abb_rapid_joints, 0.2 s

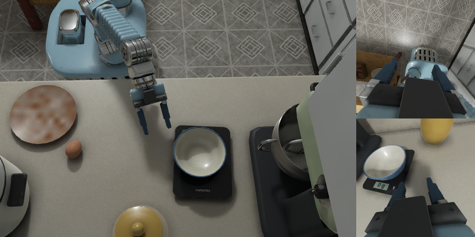R joints 68 -6 11 64 -24 52 18, 257 -755 988, 23 -79 -58, -97 -26 -2, 58. L joints -40 14 -21 58 -16 115 13, 424 202 945, 0 0 -100, 0 -100 0, 94. Torso joints 236. Camera 264 -1136 1887, 6 41 -91, 100 -5 4
T_ROB_R: MoveAbsJ [68.2,-6.2,11.3,63.9,-23.8,51.6,17.9], vmax, fine, tool0;
T_ROB_R: g_MoveTo 57.6;
T_ROB_L: MoveAbsJ [-39.9,13.7,-21.2,57.9,-15.5,115.2,13.1], vmax, fine, tool0;
T_ROB_L: g_MoveTo 94.0;
Set_torso [235.7];

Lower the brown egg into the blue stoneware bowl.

T_ROB_R: MoveAbsJ [70.8,-6.3,7.8,60.9,-24.1,57.4,21.5], vmax, fine, tool0;
T_ROB_R: g_MoveTo 57.5;
